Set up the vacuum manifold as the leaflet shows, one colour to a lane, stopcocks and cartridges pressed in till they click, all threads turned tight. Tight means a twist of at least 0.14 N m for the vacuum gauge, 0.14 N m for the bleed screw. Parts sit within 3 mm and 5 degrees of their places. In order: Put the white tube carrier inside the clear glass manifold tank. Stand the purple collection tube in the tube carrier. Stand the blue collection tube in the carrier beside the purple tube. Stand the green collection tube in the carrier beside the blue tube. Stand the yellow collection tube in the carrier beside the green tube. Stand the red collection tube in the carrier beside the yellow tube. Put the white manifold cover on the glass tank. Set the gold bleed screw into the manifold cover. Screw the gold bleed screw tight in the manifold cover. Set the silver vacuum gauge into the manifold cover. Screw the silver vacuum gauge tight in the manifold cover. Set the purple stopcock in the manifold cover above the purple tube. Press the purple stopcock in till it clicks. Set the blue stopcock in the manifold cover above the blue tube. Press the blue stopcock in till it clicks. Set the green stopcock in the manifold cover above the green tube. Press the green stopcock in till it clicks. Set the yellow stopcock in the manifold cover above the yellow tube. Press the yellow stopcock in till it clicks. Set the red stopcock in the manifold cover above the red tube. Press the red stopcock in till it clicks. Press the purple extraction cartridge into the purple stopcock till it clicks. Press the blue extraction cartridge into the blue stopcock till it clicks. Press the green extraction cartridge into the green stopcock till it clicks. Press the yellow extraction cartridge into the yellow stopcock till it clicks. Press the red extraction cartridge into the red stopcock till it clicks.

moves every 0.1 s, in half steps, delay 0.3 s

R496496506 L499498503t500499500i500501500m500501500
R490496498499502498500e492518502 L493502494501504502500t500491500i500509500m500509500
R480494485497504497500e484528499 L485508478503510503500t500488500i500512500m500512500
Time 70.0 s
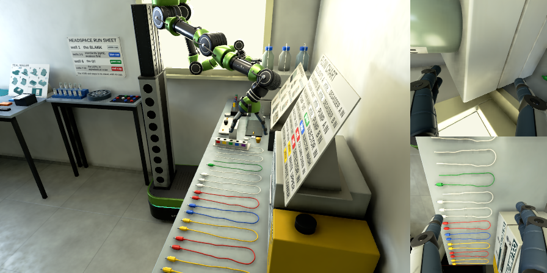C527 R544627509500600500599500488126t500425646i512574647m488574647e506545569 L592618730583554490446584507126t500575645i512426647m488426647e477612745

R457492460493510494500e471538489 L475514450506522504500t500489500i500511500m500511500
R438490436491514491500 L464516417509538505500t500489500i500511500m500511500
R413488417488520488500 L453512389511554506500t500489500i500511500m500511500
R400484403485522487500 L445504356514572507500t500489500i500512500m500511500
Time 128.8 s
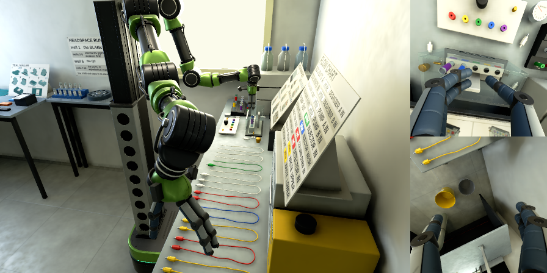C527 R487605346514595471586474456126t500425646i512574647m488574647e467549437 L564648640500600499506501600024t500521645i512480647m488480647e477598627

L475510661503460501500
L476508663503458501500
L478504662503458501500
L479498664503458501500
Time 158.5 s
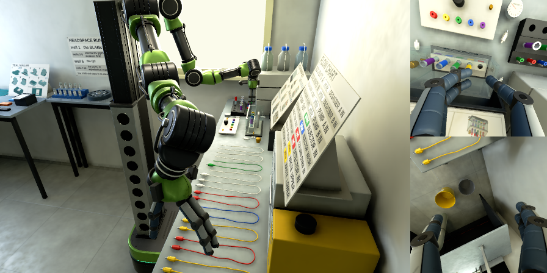C527 R487605346514595471586474456126t500425646i512574647m488574647e467549437 L566641652501600500507500600024t500521646i512480646m488480647e480597629

L459492660501444502500
L457498661500444500500
L457506661502444499500
L458518658502446499500
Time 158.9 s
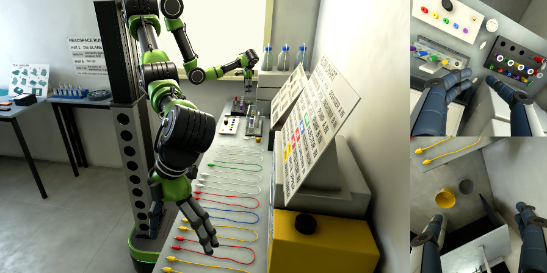C527 R487605346514595471586474456126t500425646i512574647m488574647e467549437 L560634676500600500480500598024t500521646i512480646m488480647e483596636

L461542650501448502500
L466562637501452502500
L472576610501462502500
L477578583502472499500
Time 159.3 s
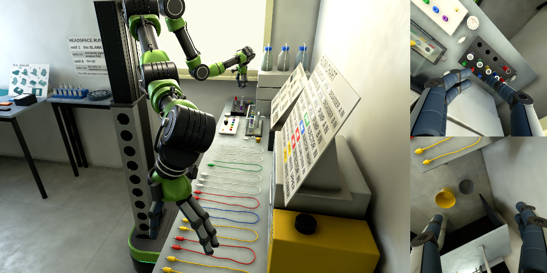C527 R487605346514595471586474456126t500425646i512574647m488574647e467548437 L554636701501600500451501587024t500521646i512480646m488480647e488592646

L484568551502484499500
L488552527
L494536511502496499500
L495524504
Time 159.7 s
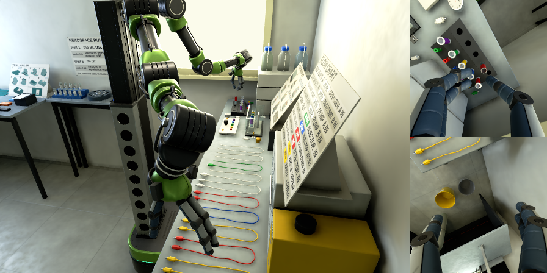C527 R487605346514595471586474456126t500425646i512574647m488574647e467548437 L549647718500600499434500575024t500521646i512480646m488480647e492589654

L497514503
hold
hold
hold
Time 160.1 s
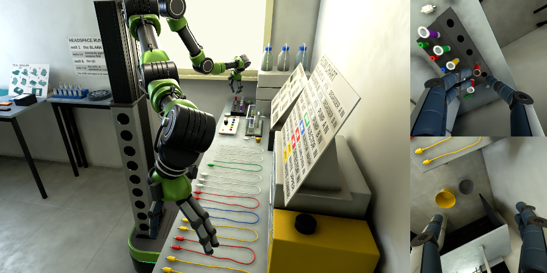C527 R487605346514595471586474456126t500425646i512574647m488574647e467548437 L549653720500600500432500573024t500521646i512480646m488480647e492588655

hold
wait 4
L500514500
L500530500
L500542500
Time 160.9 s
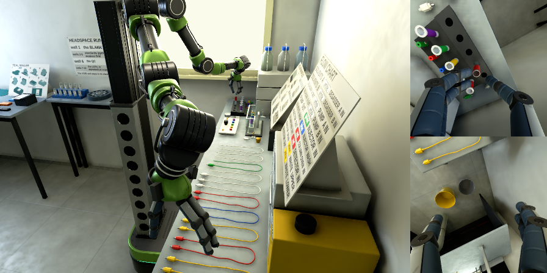C527 R487605346514595471586474456126t500425646i512574647m488574647e467548437 L549654720500600500432500573024t500521646i512480646m488480647e492588655

L501544502
L501532502
hold
hold
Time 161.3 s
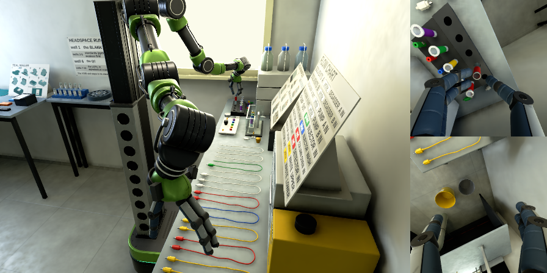C527 R487605346514595471586474456126t500425646i512574647m488574647e467548437 L549657720500600500432500573024t500521646i512480646m488480647e493588656

hold
hold
hold
Lt500495500i500504500m500505500
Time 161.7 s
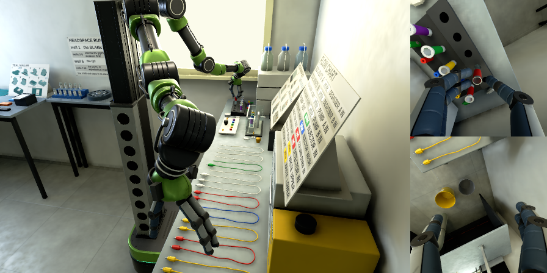C527 R487605346514595471586474456126t500425646i512574647m488574647e467548437 L549661720500600500432500573024t500521646i512480646m488480647e494587656

Lt500494500i500505500
Lm500505500
Lt500494500i500505500m500505500
Lt500494500i500505500m500505500
Lt500494500i500505500m500505500
Lt500494500i500505500m500506500
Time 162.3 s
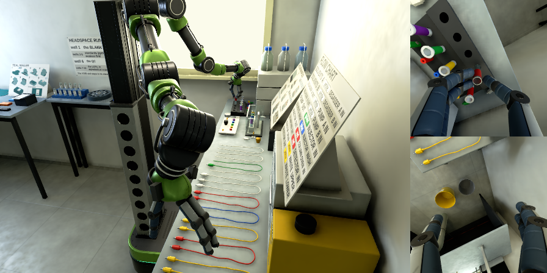C527 R487605346514595471586474456126t500425646i512574647m488574647e467548437 L549661720500600500432500573013t500515646i512485647m488485647e494587656

Lt500497499i500501499m500502499
Lt500495497i500504498m500504498
Lt500494496
Lt500493497i500506498m500506498
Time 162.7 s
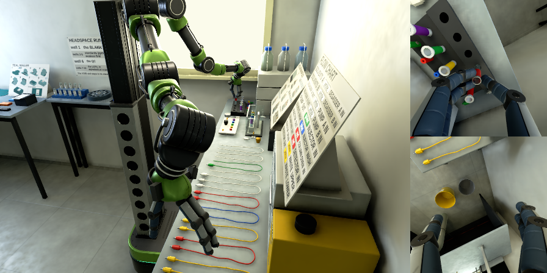C527 R487605346514595471586474456126t500425646i512574647m488574647e467548437 L549661720500600500432500573007t500512647i512487647m488488648e493587656

hold
hold
L499480503
L501460502
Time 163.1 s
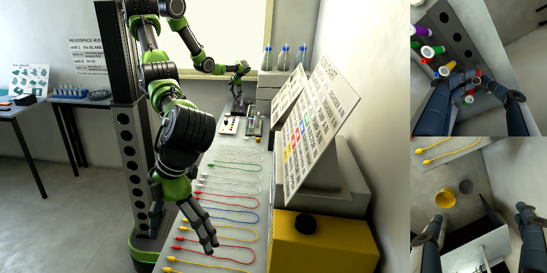C527 R487605346514595471586474456126t500425646i512574647m488574647e467548437 L549661720500600500432500573006t500511645i512487647m488489647e494587656

L498426496498502501500
L498402486498506501500
L507382462497516499500
L520378434499526498500
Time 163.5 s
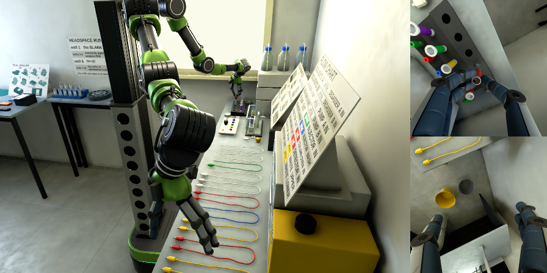C527 R487605346514595471586474456126t500425646i512574647m488574647e467548437 L549657720500600500432500573005t500511646i512488647m488489647e493588655

L532392402499540498500
L538410377500550500500
L542440357498558501500
L546464347498562501500
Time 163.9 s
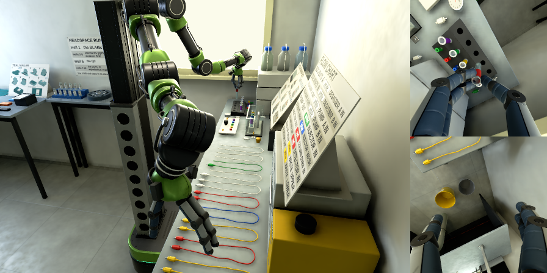C527 R487605346514595471586474456126t500425646i512574647m488574647e467548437 L551640713501600500439501579005t500511646i512488647m488489647e491590652

L548484341496564500500
L548492341496564500500
L546490342496564500500
L548488346495562498500
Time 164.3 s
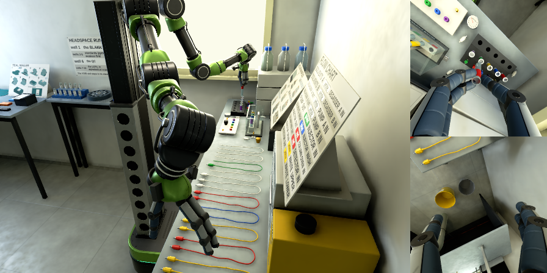C527 R487605346514595471586474456126t500425646i512574647m488574647e467548437 L560630688500600500470500596005t500511646i512488647m488489647e487594640

L547508355495556498500
L545534373495548498500
L531568411497536497500
L516588449497522499500
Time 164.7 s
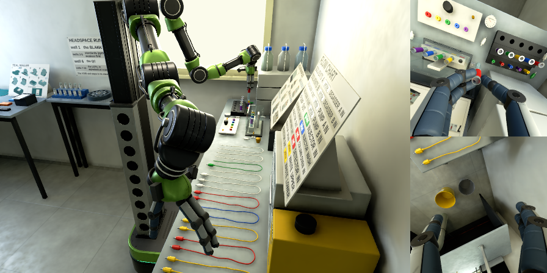C527 R487605346514595471586474456126t500425646i512574647m488574647e467549437 L568629663500600498504502600005t500511646i512488647m488489647e485596632

L502586479
L494572496
L495550503
L495534503500500500500
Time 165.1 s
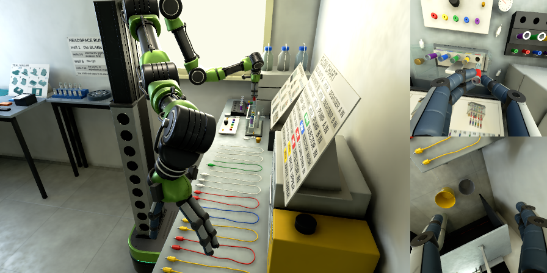C527 R487605346514595471586474456126t500425646i512574647m488574647e467549437 L572641651499600497520503598005t500511646i512488647m488489647e483596629

hold
L496508502
hold
hold
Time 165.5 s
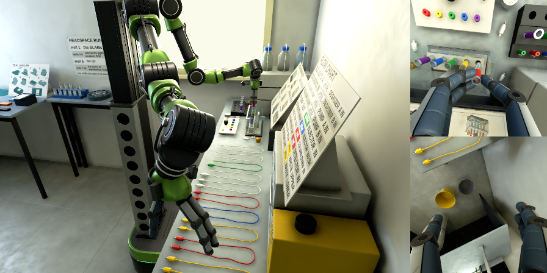C527 R487605346514595471586474456126t500425646i512574647m488574647e467549437 L572648651499600496520504598005t500511646i512488647m488489647e482597629

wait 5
L500508500
L500516500
L500528500502502499500
L500534500505502497500
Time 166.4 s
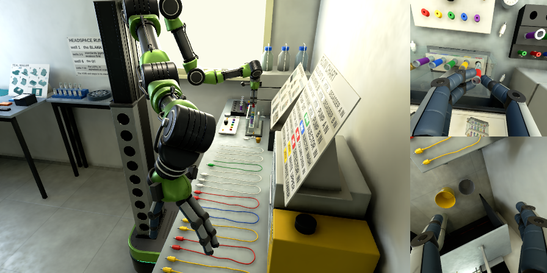C527 R487605346514595471586474456126t500425646i512574647m488574647e467549437 L572648651499600497520503598005t500511646i512488647m488489647e482597629

L497538499514502496500
L495538498522500494500
L495532498523500494500
L496524500520500495500
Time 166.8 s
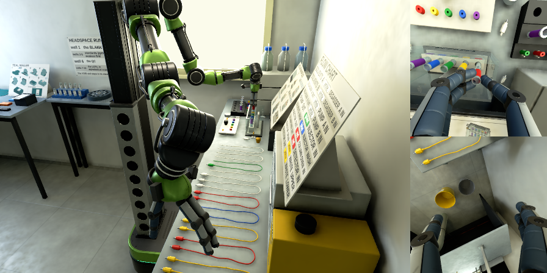C527 R487605346514595471586474456126t500425646i512574647m488574647e467549437 L572653650500600499521501598005t500511646i512488647m488489647e482597628

L498514501514500496500
hold
hold
hold
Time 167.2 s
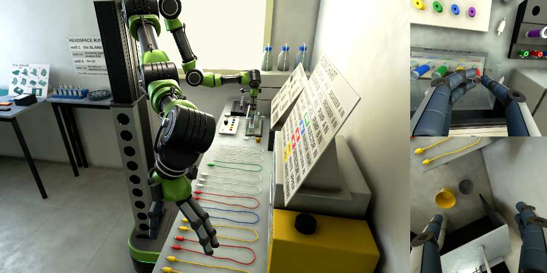C527 R487605346514595471586474456126t500425646i512574647m488574647e467549437 L572657650503599511521489597005t500511646i512488646m488489647e480597627

hold
Lt500497499i500503499m500503499
Lt500499500i500500501m500501500
Lt500501500i500498500m500498500
Lt500503500i500497500m500497500
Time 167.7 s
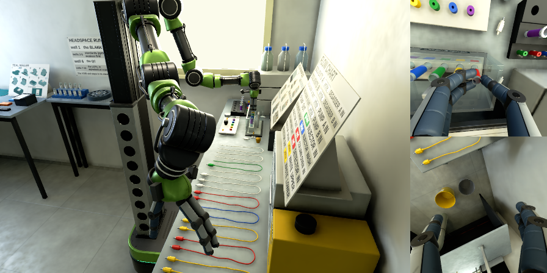C527 R487605346514595471586474456126t500425646i512574647m488574647e467549437 L572658650503599512521488597006t500511646i512488646m488489647e480597627

Li500497499m500497499
Lm500497500
Lm500498500
Lt500502499i500501500
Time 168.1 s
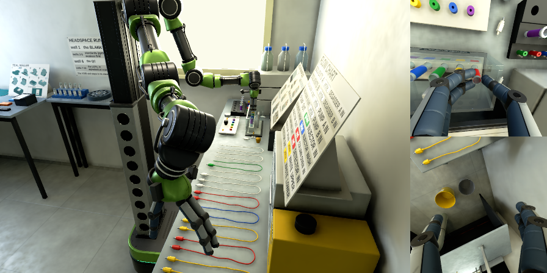C527 R487605346514595471586474456126t500425646i512574647m488574647e467549437 L572658650503599512521488597010t500514646i512486647m488487647e480597627

hold
Lt500502500
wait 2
L497484503t500513500i500491500m500491500
L492466502500498500500t500521500i500486500m500486500
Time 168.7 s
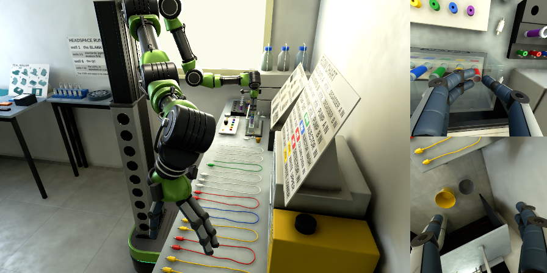C527 R487605346514595471586474456126t500425646i512574647m488574647e467549437 L572658650503599512521488597012t500515645i512486646m488485647e480597627

L477438497500492500500t500523499
L457418493500486500500t500520500
L427406485498476501500
L401408477498468501500t500497501
L376432469498462501500t500492501i500499500
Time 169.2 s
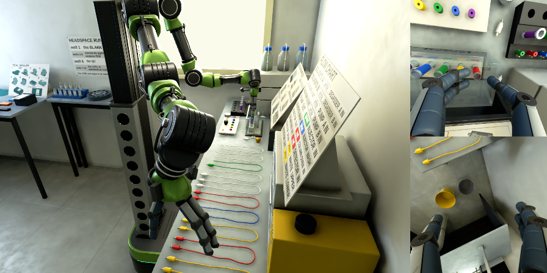C527 R487605346514595471586474456126t500425646i512574647m488574647e467549437 L570652650503599512519487597042t500533645i512474646m488473647e478598626

L361462467498458501500
L361510467493456499500t500495500
L369554470488458499500
L385590476485464500500
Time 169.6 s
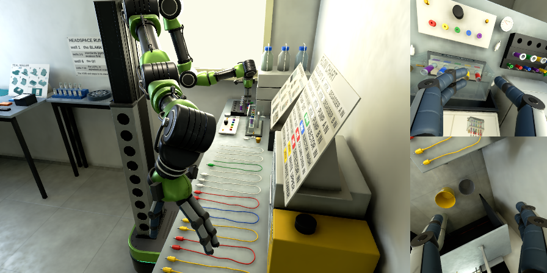C527 R487605346514595471586474456126t500425646i512574647m488574647e467549437 L558640646502599512505488599046t500535645i512472646m488471647e470599626

L403608481483470501500
L427608485486476502500
L448596489489482501500
L469576495493488499500
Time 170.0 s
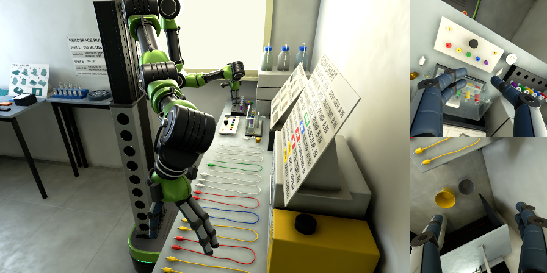C527 R487605346514595471586474456126t500425646i512574647m488574647e467549437 L535647640500600507480494598042t500530645i512471646m488471647e451601627

L481554498
L489536501
L495524503
hold
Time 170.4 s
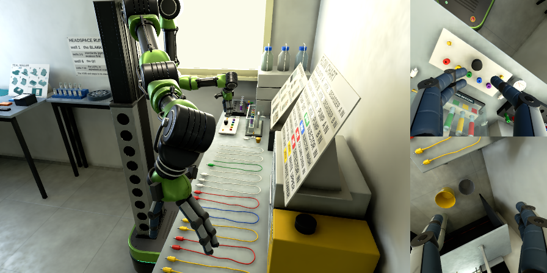C527 R487605346514595471586474456126t500425646i512574647m488574647e467549437 L527660638500600501471499596042t500530645i512471646m488471647e447600627

hold
hold
L498500501
hold
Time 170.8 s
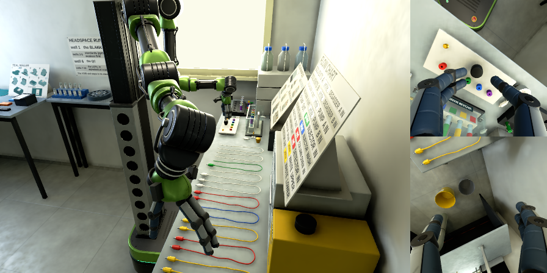C527 R487605346514595471586474456126t500425646i512574647m488574647e467549437 L526666638500600500470500595042t500530645i512471646m488471647e446600627

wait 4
L498516501
L498532501498498501500
L497546499
L497548499
L496536500
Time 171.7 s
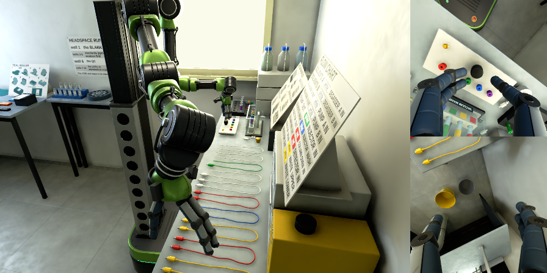C527 R487605346514595471586474456126t500425646i512574647m488574647e467549437 L526667638500600500470500595042t500530645i512471646m488471647e446600627

hold
hold
hold
hold
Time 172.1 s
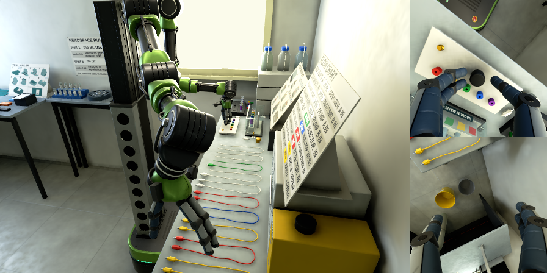C527 R487605346514595471586474456126t500425646i512574647m488574647e467549437 L526674637500600499469500595042t500530645i512471646m488471647e447600627

Lt500495500i500504500m500505500
hold
Lt500495500i500504500m500505500
Lt500495500i500504500m500505500
Lt500495500i500504500m500505500
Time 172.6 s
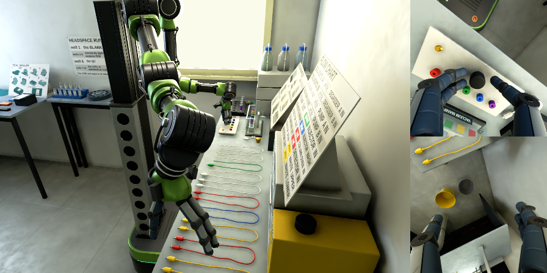C527 R487605346514595471586474456126t500425646i512574647m488574647e467549437 L526674637500600499469500595036t500527645i512474646m488474647e447600627

Lt500495500i500504500m500505500
Lt500495500i500504500m500505500
Lt500495500i500504500m500502500
Lt500495500i500504500m500500499
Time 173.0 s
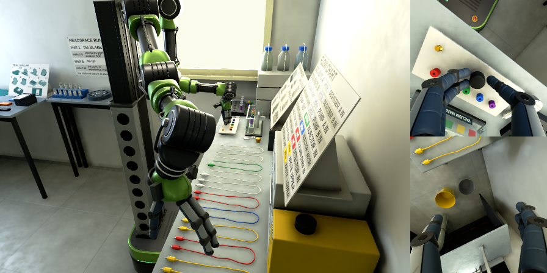C527 R487605346514595471586474456126t500425646i512574647m488574647e467549437 L526674637500600499469500595027t500522645i512477646m488479647e447600627

Lt500501500i500504500
Li500504500
Lt500491497i500505498m500508498
Lt500474488i500517493m500520493
Lt500466481i500524488m500526489
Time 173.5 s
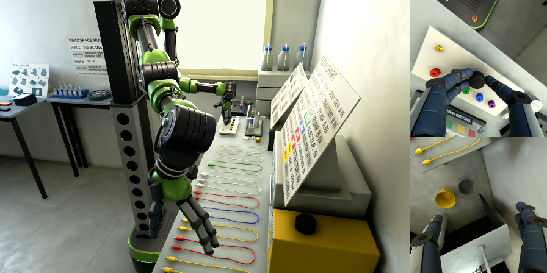C527 R487605346514595471586474456126t500425646i512574647m488574647e467549437 L526674637500600499469500595022t500520646i512482647m488479646e447600627

Lt500469482i500523489
Li500524489m500526489
hold
hold
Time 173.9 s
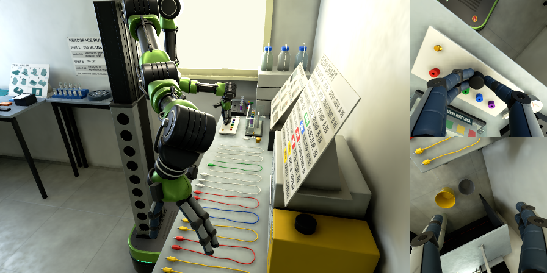C527 R487605346514595471586474456126t500425646i512574647m488574647e467549437 L526674637500600499469501595016t500516644i512484646m488481646e447600627

L501482502502496499500t500471484i500523490
L503460503499492498500
L511424504497480493500
L514396507491468484500
L511376510484456470500t500472485m500527488
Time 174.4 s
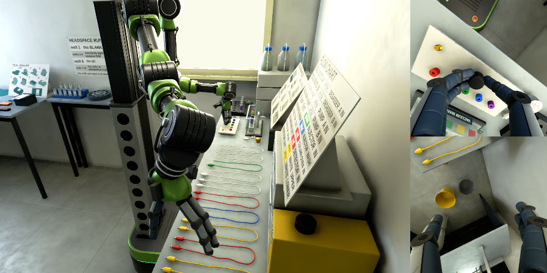C527 R487605346514595471586474456126t500425646i512574647m488574647e467549437 L526673637500600499468500595016t500516644i512484646m488480646e447600627

L508376512478448457500t500469481i500526487m500531485
L523396511477442451500t500465478i500530485m500534483
L542422505479438450500t500462474i500532482m500536480
L555446499479434455500
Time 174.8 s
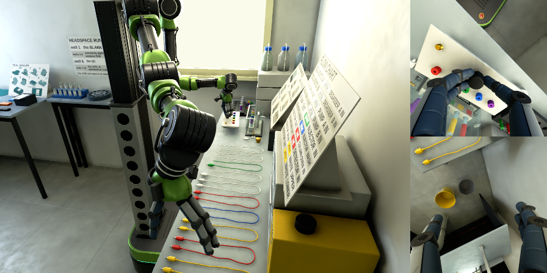C527 R487605346514595471586474456126t500425646i512574647m488574647e467549437 L528658638510599495453509588016t500515644i512484646m488480646e443600627

L552462494479432459500t500463475m500537480
L544470491475430465500i500532483
L536474488472428469500
L532478483469426475500
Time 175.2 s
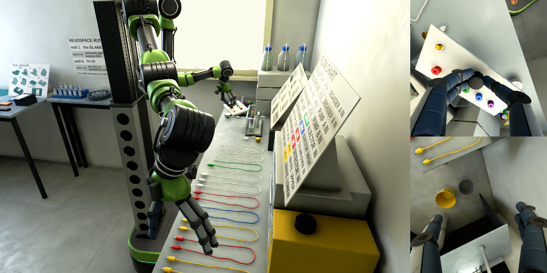C527 R486605346514595471586474456126t500425646i512574647m488574647e467549437 L535645638538592493432533565015t500515643i512484645m488480646e441600626

L529482482466426478500
L531488481465426485500
L532492483464426488500
L534494484463426495500
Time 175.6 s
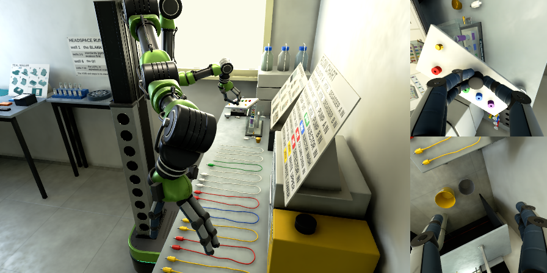C527 R487605346514595471586474456126t500425646i512574647m488574647e467549437 L542641636555584499420553529015t500515643i512484645m488480646e441600626

L537492485462426498500
L535488486461426502500
L534486489460426505500
L533482489460426510500
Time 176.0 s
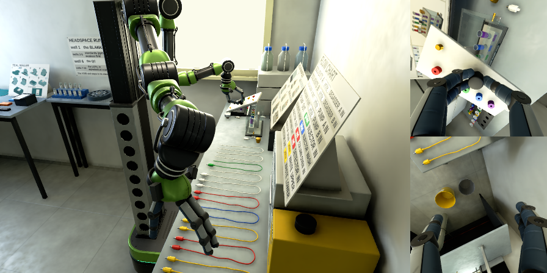C527 R487605346514595471586474456126t500425646i512574647m488574647e467549437 L548640633559581506421559485015t500515643i512484645m488480646e445600626

L535478490459428512500
L535478490457430517500
L538480491457432522500t500464476m500537479
L545482492460432527500
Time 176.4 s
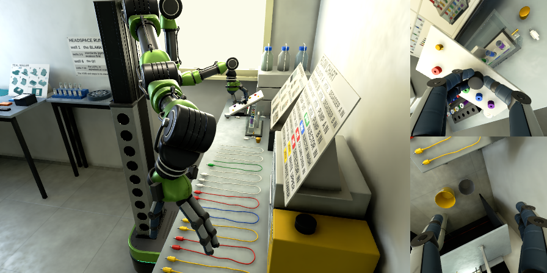C527 R487605346514595471586474456126t500425646i512574647m488574647e467549437 L554638631553584511434549442015t500515643i512484645m488480646e453601626

L551486496463434535500
L557492500468436541500
L560496505473438547500
L556498507480436547500
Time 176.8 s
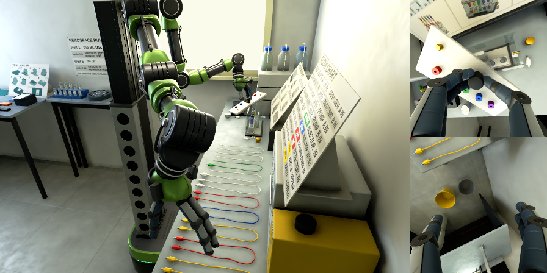C527 R487605346514595471586474456126t500425646i512574647m488574647e467549437 L560636629538592508458525413015t500515643i512484645m488480646e466600628

L554496506486434542500
L550502503489432529500
L547508502493432519500
L536516501495444509500
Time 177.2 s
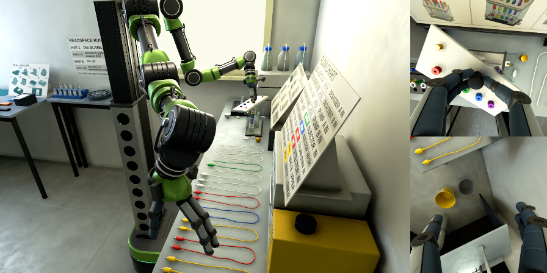C527 R487605346514595471586474456126t500425646i512574647m488574647e467549437 L568636629515599503483506402015t500515643i512484645m488480646e479597631

L525520502498458501500
L513520500499474498500
L505518502t500464477m500538478
L501510502500494500500
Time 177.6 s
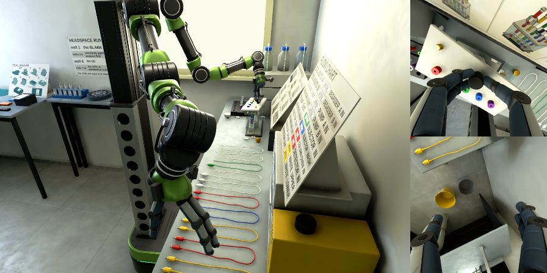C527 R487605346514595471586474456126t500425646i512574647m488574647e467549437 L577637629500600500522501403015t500515643i512484645m488480646e488594632

hold
hold
hold
hold
